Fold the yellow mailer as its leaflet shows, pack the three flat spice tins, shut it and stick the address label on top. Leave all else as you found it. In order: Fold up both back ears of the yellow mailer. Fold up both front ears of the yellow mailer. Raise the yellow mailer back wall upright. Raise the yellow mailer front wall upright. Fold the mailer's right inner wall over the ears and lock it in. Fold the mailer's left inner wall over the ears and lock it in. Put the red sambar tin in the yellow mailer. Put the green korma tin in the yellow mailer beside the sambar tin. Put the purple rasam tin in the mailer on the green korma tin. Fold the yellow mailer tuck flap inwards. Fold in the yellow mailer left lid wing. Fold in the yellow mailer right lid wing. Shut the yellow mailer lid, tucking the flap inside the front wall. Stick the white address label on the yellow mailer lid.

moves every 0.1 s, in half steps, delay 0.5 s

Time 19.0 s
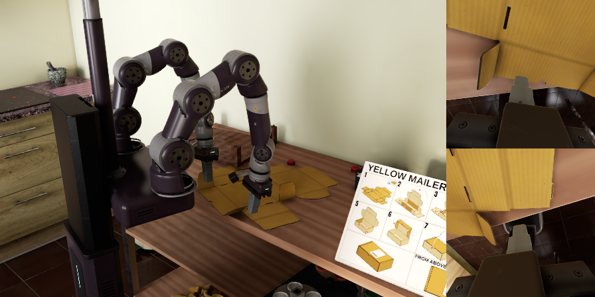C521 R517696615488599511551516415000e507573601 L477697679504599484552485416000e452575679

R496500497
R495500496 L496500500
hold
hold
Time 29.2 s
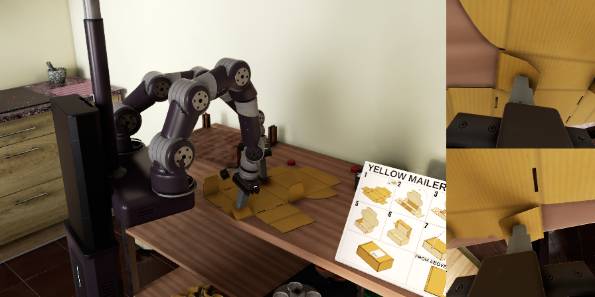C521 R507701637480597516550524417000e501580612 L531702698513597480551476417000e474601688

R507498483 L489496513
hold
R499500498499500498500 L500500500
hold
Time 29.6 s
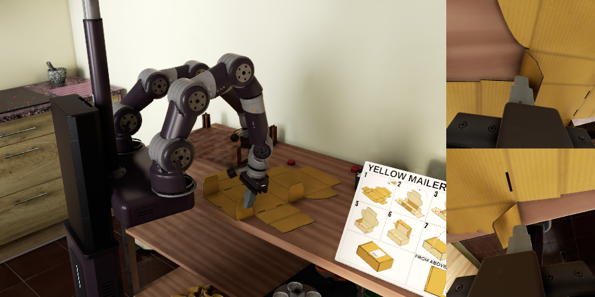C521 R514697626482597515550522416000e503576605 L524697708511598482551479417000e470597693

hold
R498500496499484498540 L465496478503500501540
R498502496501468497540 L438494456503500501540
R498502496503462496540 L436496441505500502540
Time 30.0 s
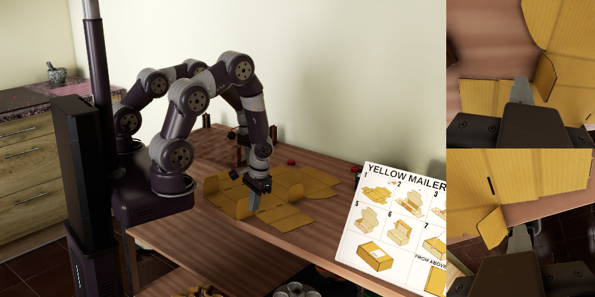C521 R517696621488599510552515416000e503574603 L521697713508599488552485416000e469596694

R497500495502462495540 L458504434509500504540
R502500495500462496539 L486514432514500504540
R503502496500460496500 L505520434516500505514
R501502497501462497500 L514524438517500507500
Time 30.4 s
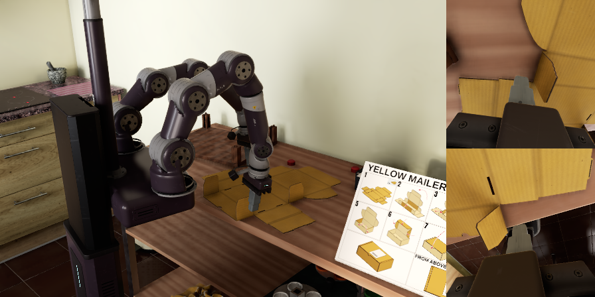C521 R517697621489599508558513420028e503574604 L517697711507599489552487416028e466591691

R500502496501462497500 L513526443516500505500
R500502496500462496500 L507530462511500503500
R498500496502462495500 L502532483
R498500496502462495500 L500530496
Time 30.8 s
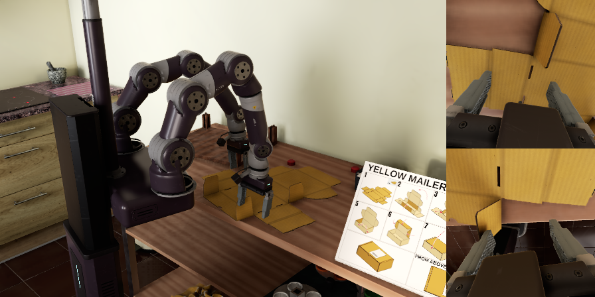C521 R517697620490599506576512436092e503575604 L510698699506600495552493415093e466587684

R498500496500462496500 L498524501
R499500498500462496500 L498520501
R501500497501462497500 L498520501
R501502497501462497500 L498526501
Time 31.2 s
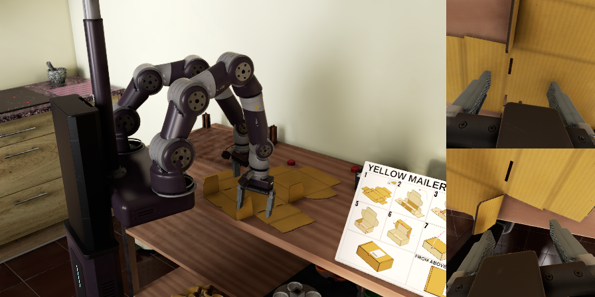C521 R518698619491599504591510460092e502575605 L512704688502600506553504415094e471590675

R503504496500462496500 L498532501
R504502498500462496500 L496532502
R506502499501462497500
R506502499501462497500
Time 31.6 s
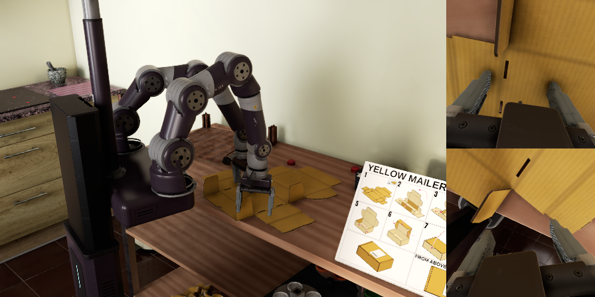C521 R518698618494600502599507491092e502575605 L513708688503600505552503415094e473594675

R504502500500462496500
R500502504500462496500
R495504512501464497500
R487504527502476499500
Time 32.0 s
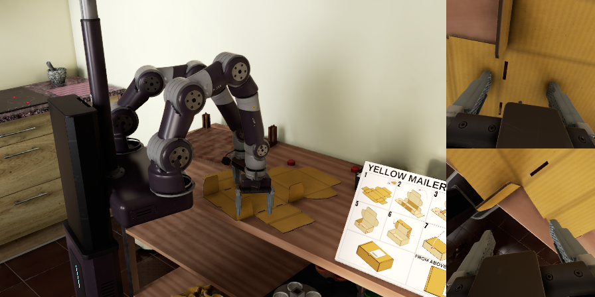C521 R517698618496600500599504515092e501576606 L513709688504600503552500415093e473595676

R479504541502488499500
R476504547
R476504549500500500500
R488502545
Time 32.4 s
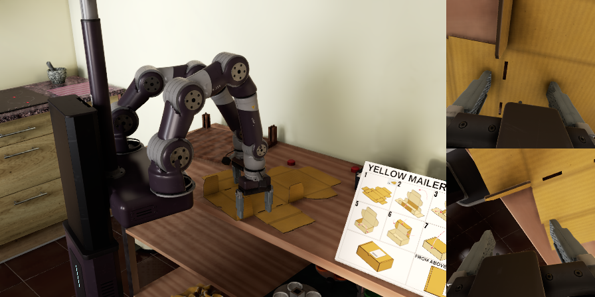C521 R517699618499600500589501545092e500576607 L513709688504600503552500415093e473595676

R502502538
R515498528
R525494521
R525488514
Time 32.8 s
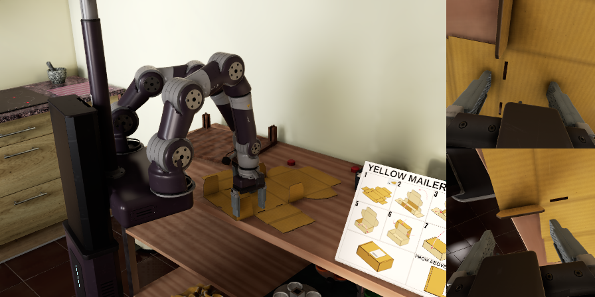C521 R512700626500600500585500553092e496577613 L513709688504600503552500415093e473595676

R523486513
R524480514
R527478517
R535478518
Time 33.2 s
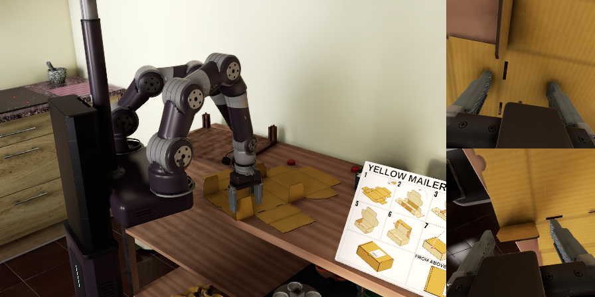C521 R512700633500600500585500552092e495578616 L513709688504600503552500415093e473595676

R540478519
R544480519
R550484521
R553490522
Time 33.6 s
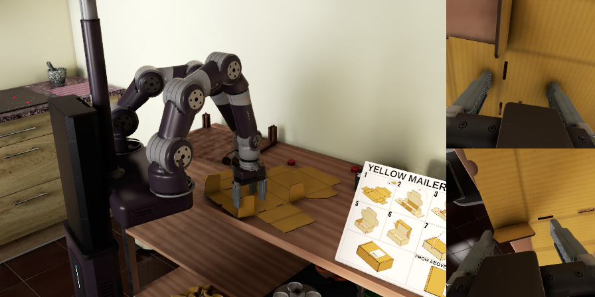C521 R515696635499600500585501552092e496576615 L513709688504600503553500415093e473595676

R554498523
R552508524
R545516524
R529516516
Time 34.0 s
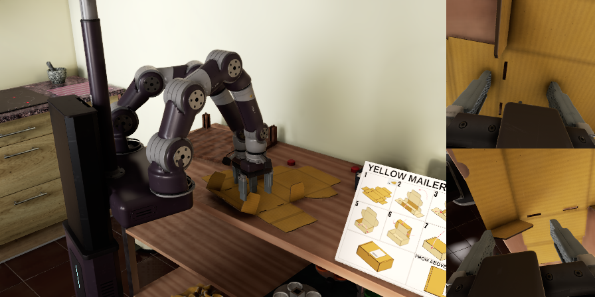C521 R521691638499600500585501552092e497575614 L513709688504600503553500415093e473595676

hold
hold
hold
R511484503501500497493
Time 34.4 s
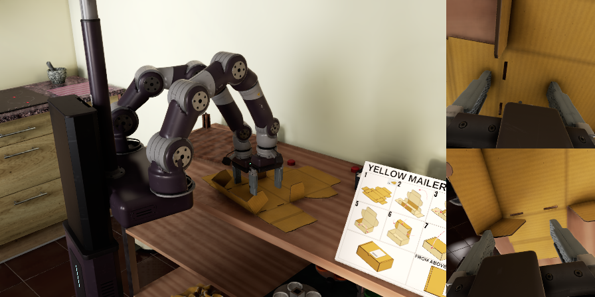C521 R532689643498600500585501552092e501578616 L513709688504600503553500415093e473595676

R522460511503500496500
R555466534505498493500
R582494551504498491500
R599514560504498491500
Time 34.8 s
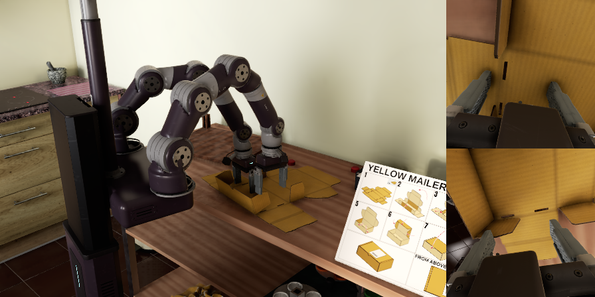C521 R534690644499600500585501552091e502579616 L513709688504600503553500415093e473595676

R597522561505498493500
R571542543504498498500
R540560524497498504500
R514566509495500507500
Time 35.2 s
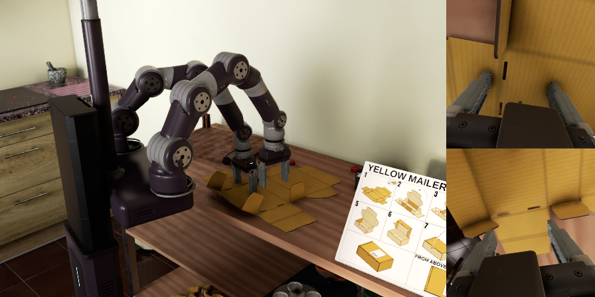C521 R538684647501600501585498553084e502578615 L513709688504600503553500415093e473595676

R496558497497500506500
R485534490497500504500
R478508485
R478490485
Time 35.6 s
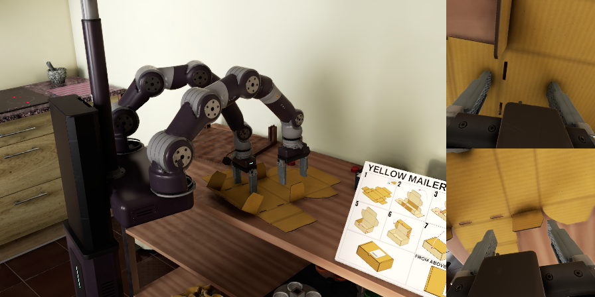C521 R556689658504600503584495554084e510591621 L513709688504600503553500415093e473595676

R478486485
R476484486
R474482485
R469482480
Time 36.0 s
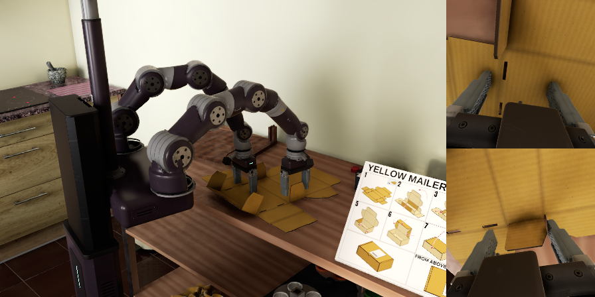C521 R556699658500600500584500554085e513599623 L513709688504600503553500415093e473595676

R464482476
R460484472
R454488470
R452494469
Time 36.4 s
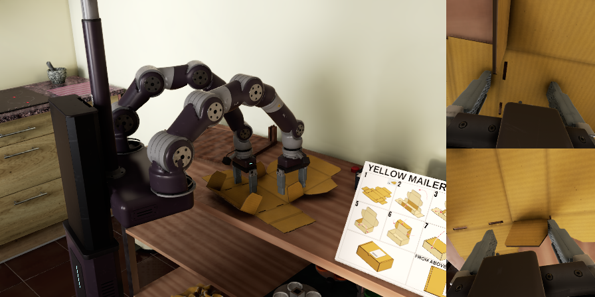C521 R553696656502600501584498554086e511595622 L513709687503600502552500414094e473595676

R453502468 L495528503
R456512469 L495516503509494504500
R460518472 L495502503508492502500
R463524474 L491496512504494500500
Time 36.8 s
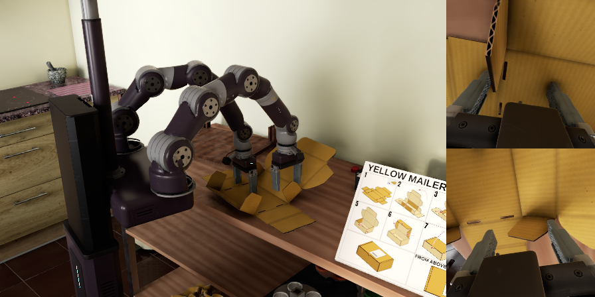C521 R548691653502600502584497554085e508587620 L513709687504600502551500414094e473595676

R467528477 L485492522501496497500
R476526486 L480494531499498498500
L479498532
L487502523
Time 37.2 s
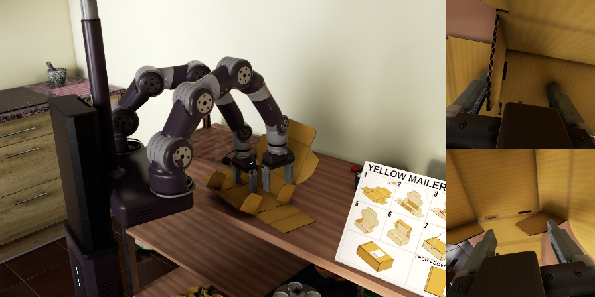C521 R539689647502600502584497554085e503581617 L513709687503600503552501415094e473595676

hold
hold
hold
hold
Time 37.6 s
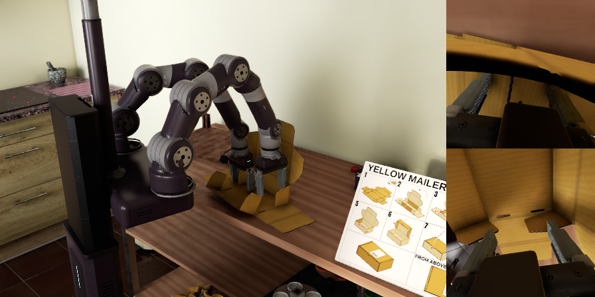C521 R534691644502600501584497554084e501579616 L510708691505600503555500416094e471593678

hold
L503500501
L504500500
hold
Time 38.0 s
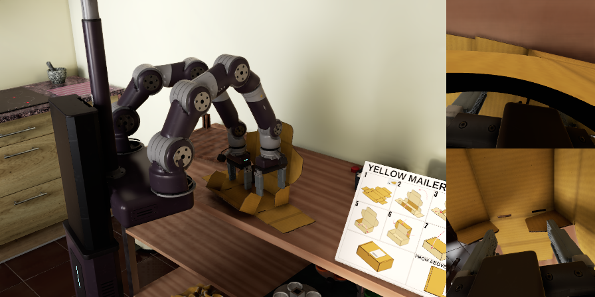C521 R534691644502600501584498554084e501579616 L508708694504600503555500416094e470593680

hold
hold
L501502502500500500460
L501502502500500500460
L500500500500500500460
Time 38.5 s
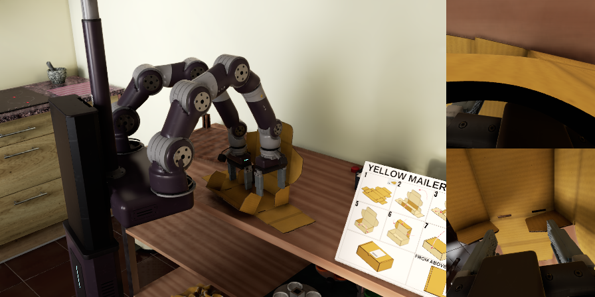C521 R534691644502600501584498554084e501579616 L509708694504600503555500416094e470593680

L502500499500500500460
L502500499500500500464
hold
hold
hold
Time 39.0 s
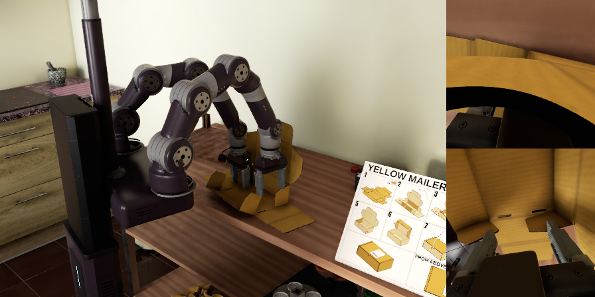C521 R534691644502600501584498554084e501579616 L509708694504600503555500416040e470593680

L498502501500500500500
L498506501500502500500
R496504497 L498510501500504500500
R498480496 L498514501
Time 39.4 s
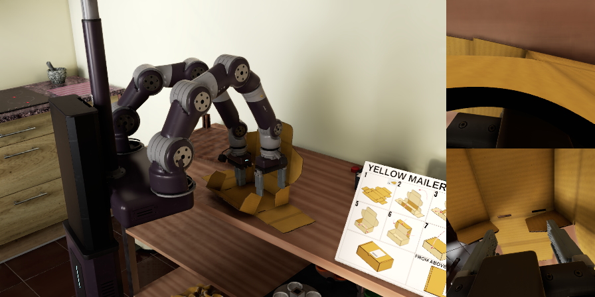C521 R534691644502600501584498554084e501579616 L509708694504600503554500416006e470593680

R486460491500500500500 L497516499
R463456477503502494500
R440474464506502490500
R432496457508502489500
R445514466507502492500
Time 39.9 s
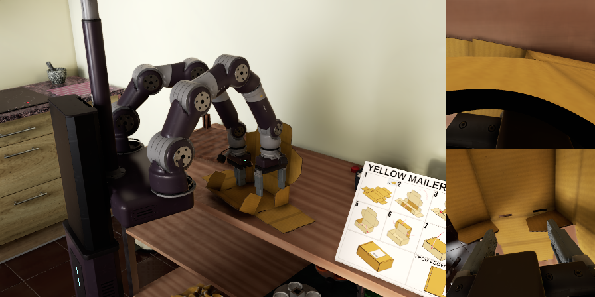C521 R533690643500600500584500554084e501578615 L510708694506600504553500415006e470593680

R480526488503502496500
R514528509
R531518520
R536506524
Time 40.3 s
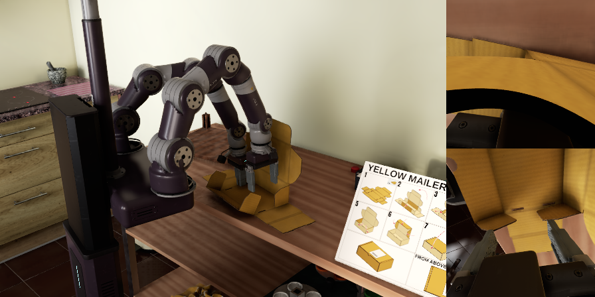C521 R523684637507600504584492553084e492569609 L510708694507600505553500415006e470593680

R542506527
R544512526
R542518523
R537524519 L494514497
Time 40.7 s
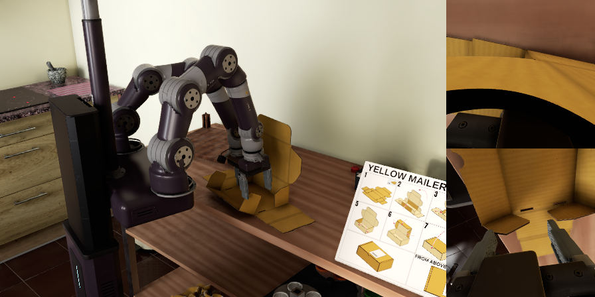C521 R523688637508600505585491552085e493571611 L510709694507600505553500415006e470593680

R532528517
R521530509499500498500
R507530501493500508500
R497526495491500514500
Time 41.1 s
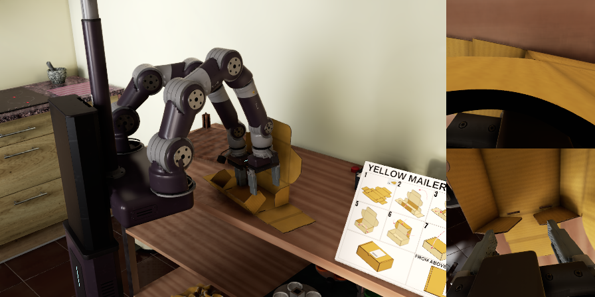C521 R530688642506600505585492552084e497574613 L510709694507600505553500415006e470593680

hold
R497520495
hold
hold
